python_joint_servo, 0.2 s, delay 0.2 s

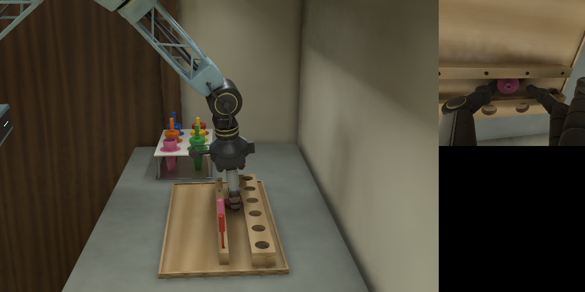R joints 30 50 22 95 -15 34 -83, 780 -151 40, 12 12 -99, 18 97 14, 60, tips 0 -42 176, 30 124 157, 0 40 178, -30 125 157. Torso joints 567. Camera 508 -1234 570, 20 92 -33, 98 -22 -2
arm.servo_j([0.531, 0.868, 0.385, 1.661, -0.263, 0.585, -1.456])
arm.gripper.move(0.060)
arm.move_thumb(0.000, -0.042, 0.176)
arm.move_index(0.030, 0.124, 0.157)
arm.move_middle(0.000, 0.040, 0.178)
arm.move_ring(-0.030, 0.125, 0.157)
torso.move(0.567)

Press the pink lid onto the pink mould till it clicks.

arm.servo_j([0.448, 0.858, 0.350, 1.669, -0.275, 0.573, -1.384])
arm.gripper.move(0.057)
arm.move_thumb(0.000, -0.040, 0.176)
arm.move_middle(0.000, 0.038, 0.178)
arm.move_ring(-0.030, 0.124, 0.158)
